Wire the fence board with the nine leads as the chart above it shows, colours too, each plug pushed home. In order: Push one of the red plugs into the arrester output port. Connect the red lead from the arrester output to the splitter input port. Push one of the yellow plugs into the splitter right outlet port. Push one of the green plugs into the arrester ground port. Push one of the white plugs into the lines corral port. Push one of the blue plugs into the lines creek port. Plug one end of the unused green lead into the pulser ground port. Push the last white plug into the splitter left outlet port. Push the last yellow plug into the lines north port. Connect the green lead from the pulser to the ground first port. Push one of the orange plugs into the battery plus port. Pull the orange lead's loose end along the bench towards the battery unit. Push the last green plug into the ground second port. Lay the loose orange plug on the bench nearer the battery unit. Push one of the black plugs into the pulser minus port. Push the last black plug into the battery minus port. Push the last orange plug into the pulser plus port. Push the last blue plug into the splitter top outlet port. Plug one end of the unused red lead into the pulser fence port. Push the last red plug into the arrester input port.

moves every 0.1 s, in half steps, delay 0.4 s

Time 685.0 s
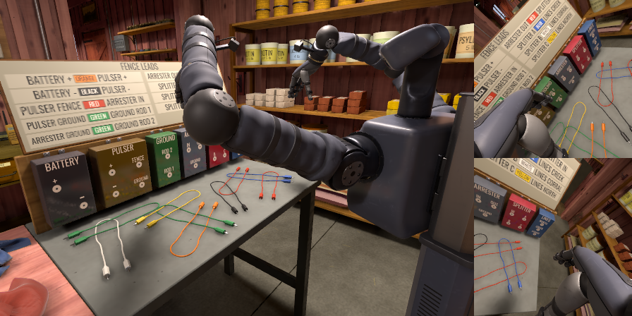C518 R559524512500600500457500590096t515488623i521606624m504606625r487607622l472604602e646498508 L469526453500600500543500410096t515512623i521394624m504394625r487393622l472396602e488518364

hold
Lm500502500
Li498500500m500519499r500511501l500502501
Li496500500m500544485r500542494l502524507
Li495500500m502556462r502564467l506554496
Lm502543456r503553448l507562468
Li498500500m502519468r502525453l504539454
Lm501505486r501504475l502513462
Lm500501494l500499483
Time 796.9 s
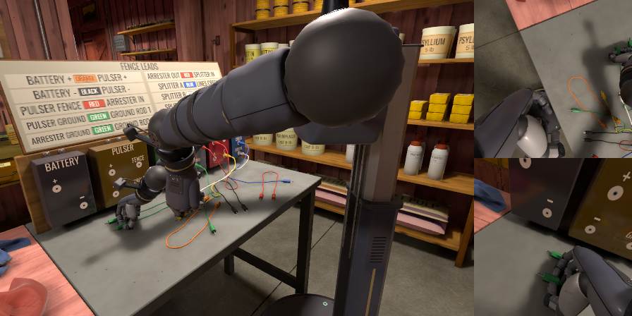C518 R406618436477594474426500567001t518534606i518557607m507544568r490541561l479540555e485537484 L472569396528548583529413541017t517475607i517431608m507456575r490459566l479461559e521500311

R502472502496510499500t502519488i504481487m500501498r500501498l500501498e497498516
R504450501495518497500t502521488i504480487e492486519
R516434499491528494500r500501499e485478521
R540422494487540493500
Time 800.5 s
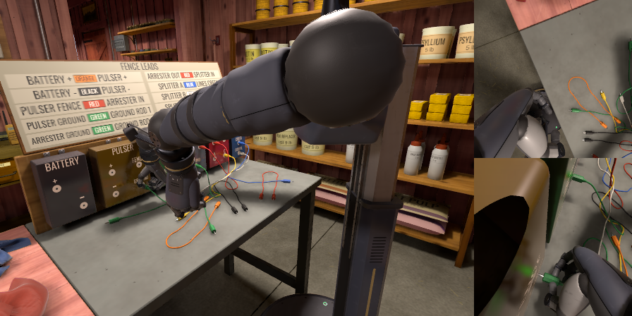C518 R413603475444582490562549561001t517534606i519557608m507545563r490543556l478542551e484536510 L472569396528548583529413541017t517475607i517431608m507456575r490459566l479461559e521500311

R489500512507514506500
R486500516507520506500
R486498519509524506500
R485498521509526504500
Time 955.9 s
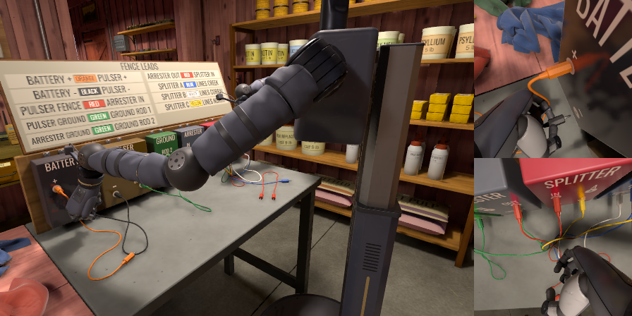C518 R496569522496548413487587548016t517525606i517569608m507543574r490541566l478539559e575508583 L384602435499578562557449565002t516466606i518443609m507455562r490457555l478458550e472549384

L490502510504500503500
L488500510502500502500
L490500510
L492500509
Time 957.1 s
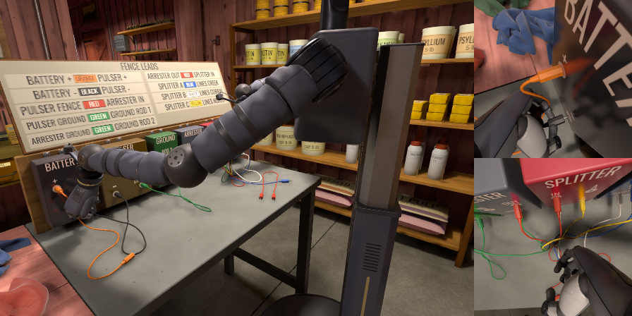C518 R496569522496548413487587548016t517525606i517569608m507543574r490541566l478539559e574508583 L381602437496577564558450564002t516466606i519443609m507455562r490457555l478458551e471548387

L490496516496480497500e486482519
L490496520495474495500e479472524
L488496520495474495500e479470530
L485496521497480495500e482472537
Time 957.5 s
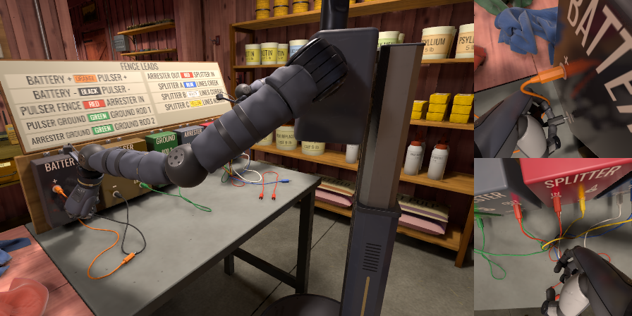C518 R496569522496548413487587548016t517525606i517569608m507543574r490541566l478539559e574508583 L381602437494576564556450566002t515465606i518443609m507455562r490457555l478458551e471548387

L483496521496488497500e484474537
L485496523
hold
hold
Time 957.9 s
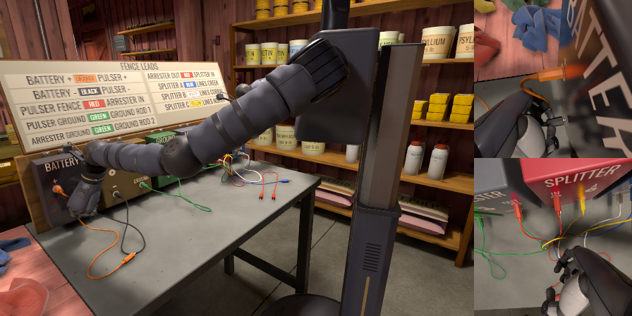C518 R496568522496549413487586549016t517525606i517569608m507543574r490541566l478539559e574508583 L380602439484579559540451577001t512465606i518443608m507455562r490457555l478458551e468545391

R499502504 L498496512t508480488
L505496505t507486492i503513491m500501503r500501502l501500501
R497502504 L507496504t505499499i500499498m500502507r500502506l501501503
L510496502t504509501i499489500m500500508r500501506l501502507
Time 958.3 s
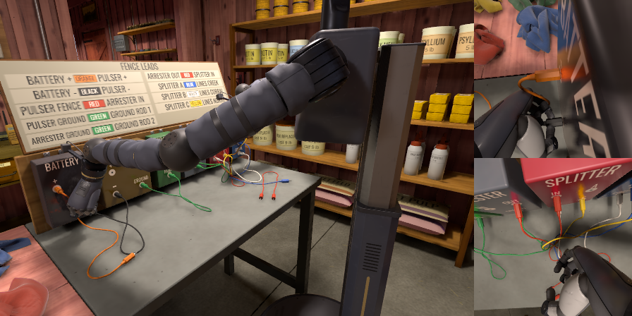C518 R496568522496549413487586549016t517525606i517569608m507543574r490541566l478539559e574508583 L379602440483580557537451579001t512465605i519443608m507455562r490457555l478458551e467542394

L523490488t504510501i499488500m500500509r500502508l500502505
L539484471t503512502i499489500l500501502
R500498498 L557474453498508502500t501505500i499494500l500500502
L570464441495518503500t500501500i499499500
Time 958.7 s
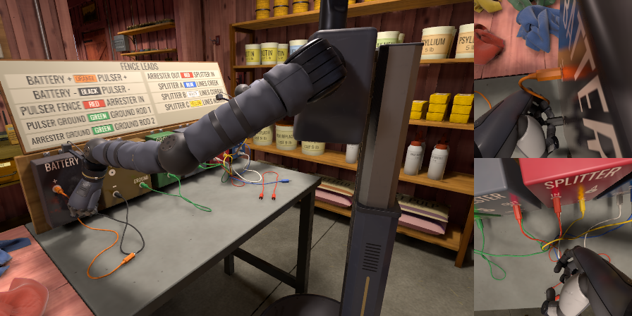C518 R496569522496548413488587548016t517525606i517569608m507543574r490541566l478539559e575508583 L379602440483580557537451579001t514465605i518441607m507456567r490458559l478459553e467543392

L577454436491532506500i500502500r500500501
L581450437486546509500l501500501
L574464442485556513500l501500501
L563482442485562515500e552470399
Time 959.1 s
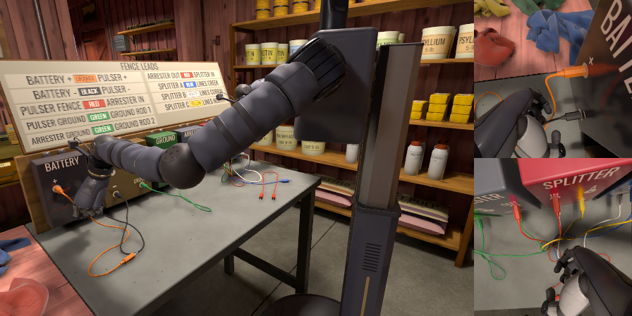C518 R496569523496548412487587548016t517525606i517569608m507543574r490541566l478539559e575508583 L389597433484581557541453578019t517476607i517429607m507456574r490460565l478461557e471546379

L551500441486564518500
R500500500 L545512442490562520500
L541518441493562521500
L539522443495562522500
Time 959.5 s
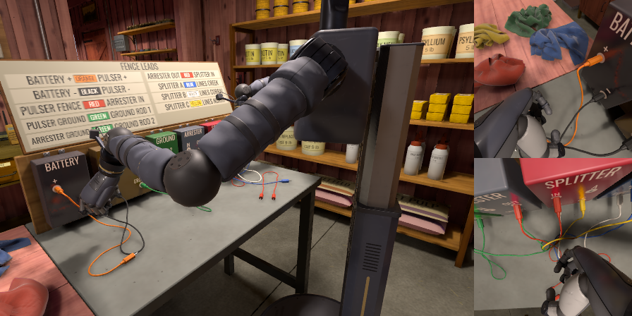C518 R496569522496548413487587548016t517525606i517569608m507543574r490541566l478539559e574508583 L406589419496585552570465563017t517475607i517431607m507456574r490460566l479461559e480542354

L539528443497562522500
L538534447501560523500
L530542455502548519500
L522548466503536513500
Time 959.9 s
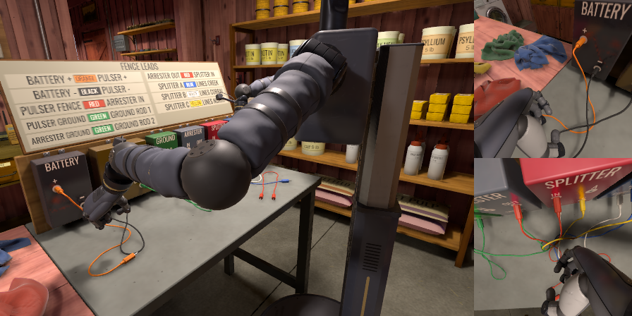C518 R496569522496548413487587548016t517525606i517569608m507543574r490541566l478539559e574508583 L416592406505589544595482525017t517475607i517431607m507456574r490460566l479461559e492533335

L513550476502528511500
L505548487
L503542496500504502500
L502522500500502500500
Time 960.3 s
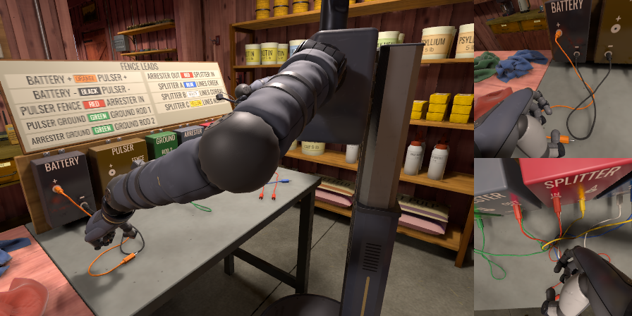C518 R496569522496548413487587548016t517525606i517569608m507543574r490541566l478539559e574508583 L423600395509590542599496486017t517475607i517431607m507456574r490460566l479461559e499523326

hold
L500500500
hold
hold
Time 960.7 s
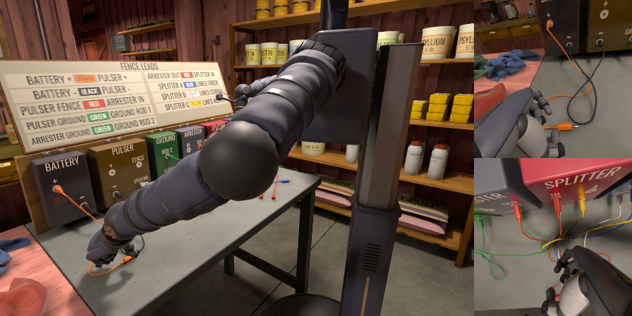C518 R496569522496548413487587548016t517525606i517569608m507543574r490541566l478539559e574508583 L424610393510591541597500477017t517475607i517431607m507456574r490460566l479461559e499525327

L498508508
L497520516500502500500
L497528516
L497530514500502500500
L498526508
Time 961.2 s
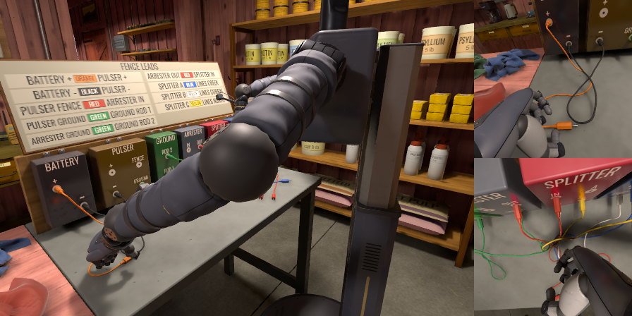C518 R496569522496548413487587548016t517525606i517569608m507543574r490541566l478539559e574508583 L424610393510591541597500476017t517475607i517431607m507456574r490460566l479461559e499526327

L500520502
L500510500
hold
hold
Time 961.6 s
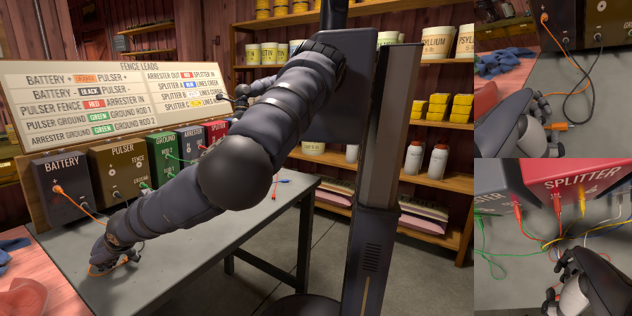C518 R496569522496548413487587548016t517525606i517569608m507543574r490541566l478539559e574508583 L424615396511590541597500475017t517475607i517431607m507456574r490460566l479461559e498531330

Lt500496500i500505500
hold
hold
Lt500497500i500505500
hold
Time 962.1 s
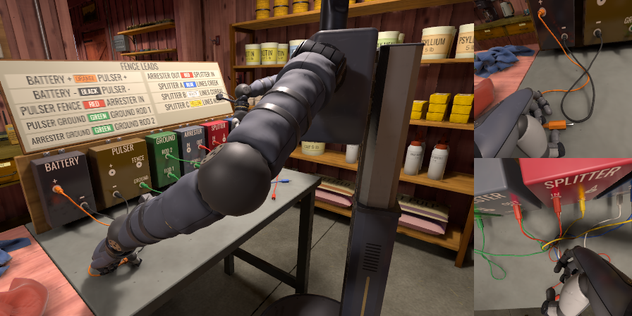C518 R496569522496548413487587548016t517525606i517569608m507543574r490541566l478539559e574508583 L424618396511590541597500475017t517475606i517431607m507456574r490460566l479461559e498533331

Lt500498500i500505500
Lt500498500i500505500
Lt500497500i500505500
Lt500501500i500501500
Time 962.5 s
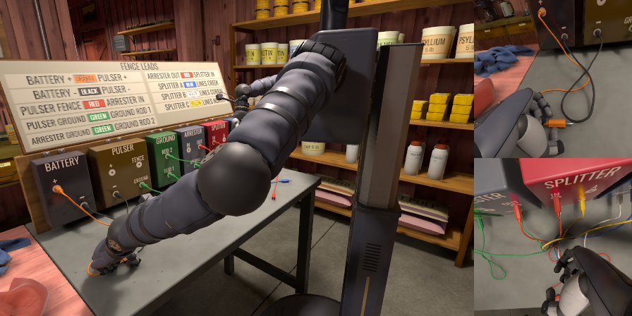C518 R496569522496548413487587548016t517525606i517569608m507543574r490541566l478539559e574508583 L424618396511590541597500475010t517471606i518436607m507456574r490460566l479461559e498533331

Lt501496497i501504497m500500499r500500498l500500499
Lt501491495i502508495m500500497r500500497l500500497
Lt501488494i502510494
Lt500494497i501506497m500500497r500500497
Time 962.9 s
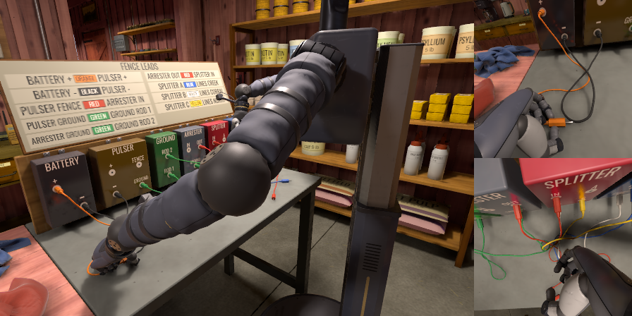C518 R496569522496548413487587548016t517525606i517569608m507543574r490541566l478539559e574508583 L424618396511590541597500475006t517469607i518441608m507456574r490460566l479461559e498533331

Lt500496499i501505499m500500497r500500497l501499498
Lm500500497l501499498
Lt500496498i501505498m500500497r500500497l501499498
Lm500500497l500500498
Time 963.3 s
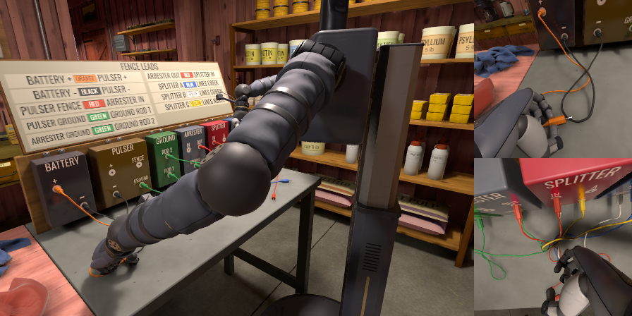C518 R496569522496548413487587548016t517525606i517569608m507543574r490541566l478539559e574508583 L424618396511590541597500475003t518467605i519443607m507456572r490460564l478461557e498533331

Lm500500497r500499497l500500498
hold
L500496498500498500500t500493497i501508496m500500497r500499498l500499498
L502486498498494498500t500492496i501509495r500499498
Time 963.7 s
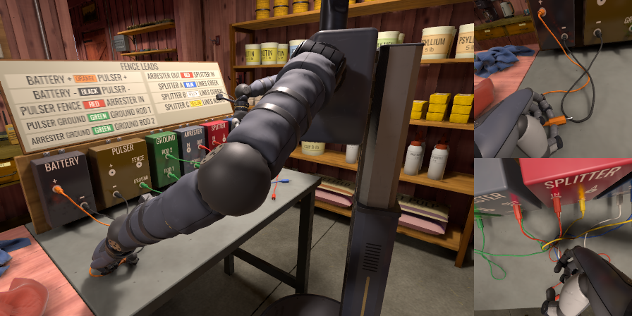C518 R496569522496548413487587548016t517525606i517569608m507543574r490541566l478539559e574508583 L424618396511590541597500475003t518467606i519442608m507456568r490460561l479460554e498533331

L502468502499488494500t501490496i502511495m500499498
L501450506498482491500t500490495r500499499
L496436520499474487500r499499499
L491426541500464482500t501489494i501511494
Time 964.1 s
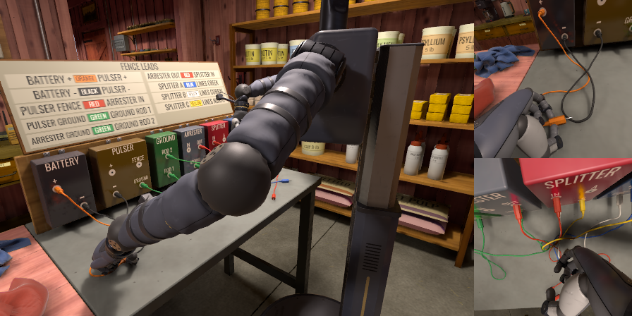C518 R496569522496548413487587548016t517525606i517569608m507543574r490541566l478539559e574508583 L424618396510590541597500475003t518467606i519442608m507456565r490459558l479459552e498533331

L485430562500456480500t502487492i501513492
L479440579500456480500t502485491i501515491
L477452589502458480500t502483490i502516490
L477456591504460482500t502481489i504518488
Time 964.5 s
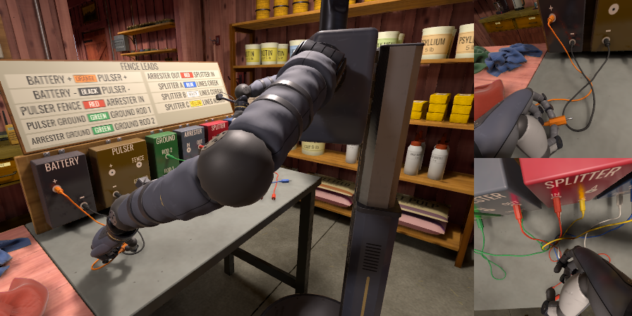C518 R496569522496548413487587548016t517525606i517569608m507543574r490541566l478539559e574508583 L424608398511590542599493488003t518467607i520443608m507455563r490458556l478459551e498528329

L479458592506460483500t502479487i504519487
L479458592506460481500
L477460591508458481500
L472464592510458484500
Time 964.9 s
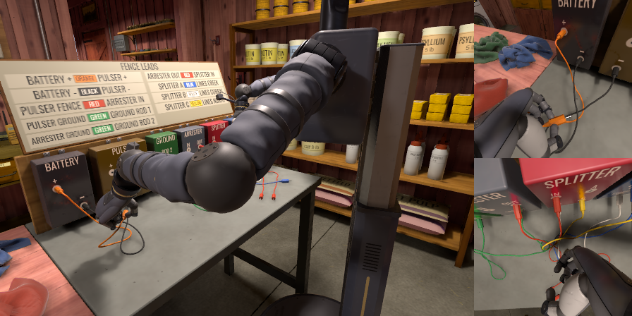C518 R496569522496548413487587548016t517525606i517569608m507543574r490541566l478539559e574508583 L420595412510589545597481516002t518466606i519443608m507455563r489458556l478459551e492535336

L468474585510460484500
L463486570511462486500
L465498552510468490500
L468504534508476493500
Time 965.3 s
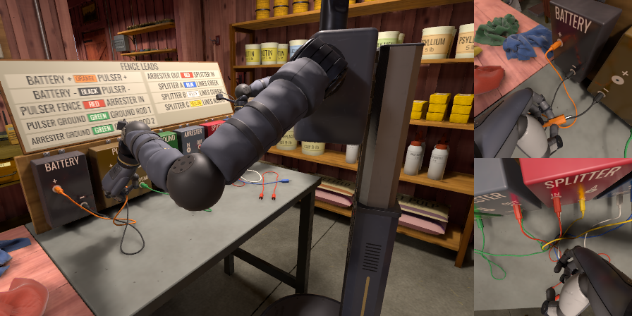C518 R496569522496548413487587549016t517525606i517569608m507543574r490541566l478539559e574508583 L415586432507585552584467543002t518466606i519443608m507455563r489458556l478459551e480544355

L477506520505484495500t501483490i503516490m500500499r500499499l500499499
Lt500488493i502512493m500499498
L498500502t500491495i501510495
Li501510495
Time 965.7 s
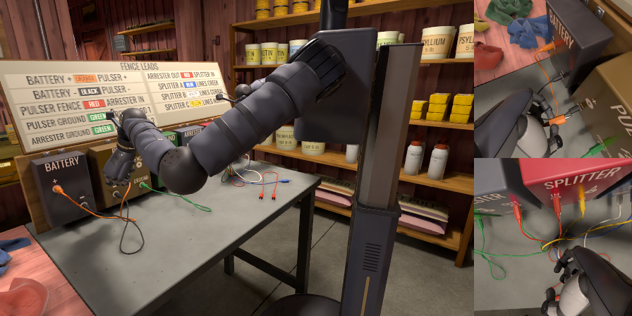C518 R496569522496548413487587548016t517525606i517569608m507543574r490541566l478539559e574508583 L407581450499580560562453563002t518466606i519443608m507455563r489458556l478459551e472546374

Lm500501501
hold
L498500502498500500500
L492500507498498498500
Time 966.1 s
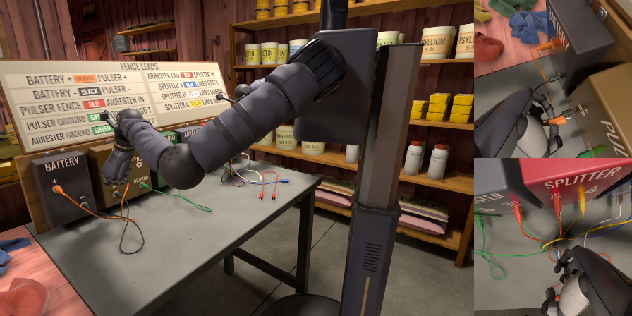C518 R496569522496548413487587548016t517525606i517569608m507543574r490541566l478539559e574508583 L404582453497578562556450566003t518466607i520443608m507454561r490457555l478458550e471546379

L488498510498498498500
L486498509496500497500
L486500509496500497500
L487500512498498498500
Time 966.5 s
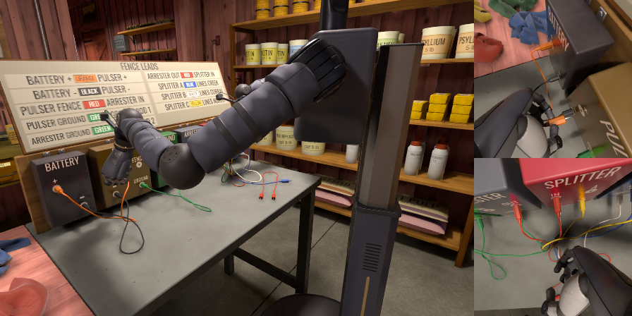C518 R496569522496548413487587548016t517525606i517569608m507543574r490541566l478539559e574508583 L403582453497579561556450566002t518466607i518443608m507455562r490457555l478458550e471546379

L490500510
L490498508
L493498505
Lt501489494i503512493l501501501
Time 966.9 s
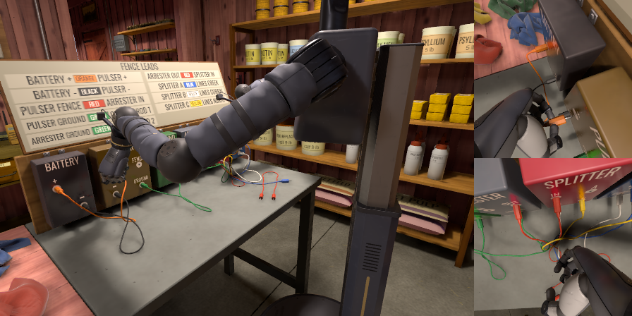C518 R496569522496548413487587548016t517525606i517569608m507543574r490541566l478539559e574508583 L401582455498580560554450568002t518466607i518443608m507455562r490457555l478458550e469544384

Lt501487493i503514491
L499500504t502485492i504515490
Lt502482489i504518488
L497500505500498500500t502480487i504519486
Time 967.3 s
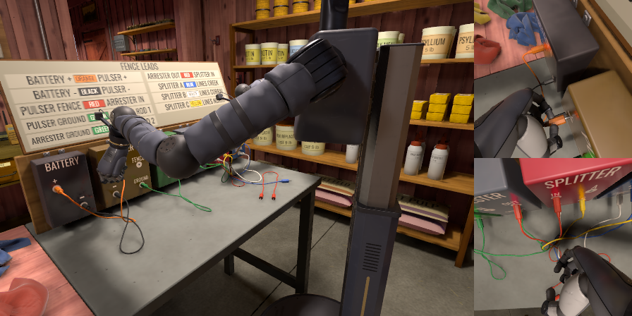C518 R496569522496548413487587548016t517525606i517569608m507543574r490541566l478539559e574508583 L399582457498580560553450568002t518466606i518443608m507455562r490457555l478458550e468543387

L496498507500496500500
L494498511500490500500t503480488
L491498514498484500500i504520486
L488498516496480497500
